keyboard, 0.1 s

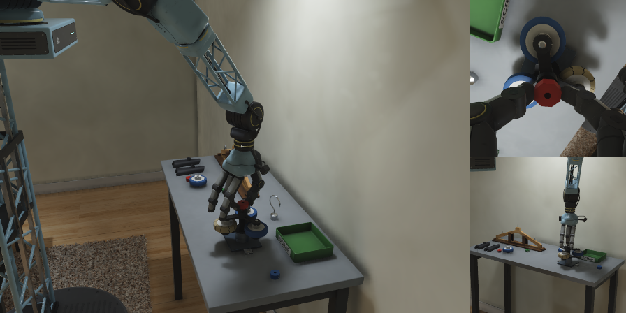R 30 599 1107, -1 100 -1, -80 -1 -60, 28, tips 0 -27 176, 30 95 176, 0 24 178, -30 94 176. Camera 743, 0 38 93, 100 -1 0

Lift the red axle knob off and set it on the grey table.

> x15
